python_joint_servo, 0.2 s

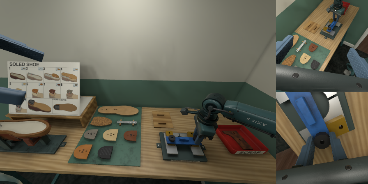R joints 80 43 -88 99 -99 86 -30, 471 -187 85, 1 0 -100, 100 -5 1, 30. L joints 42 80 33 134 -50 89 4, 245 238 466, 56 -61 -56, -81 -53 -23, 110. Torso joints 463. Base. Camera 117 19 532, 83 17 -54, 21 -98 0
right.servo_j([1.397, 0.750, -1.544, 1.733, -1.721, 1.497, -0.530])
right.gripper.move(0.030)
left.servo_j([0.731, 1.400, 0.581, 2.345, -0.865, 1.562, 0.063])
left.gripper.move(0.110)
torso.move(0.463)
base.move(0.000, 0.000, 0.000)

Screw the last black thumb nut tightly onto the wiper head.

right.servo_j([1.405, 0.757, -1.554, 1.742, -1.723, 1.492, -0.029])
right.gripper.move(0.002)
left.servo_j([0.733, 1.411, 0.577, 2.341, -0.860, 1.555, 0.060])
torso.move(0.462)
base.move(0.000, 0.000, -0.001)
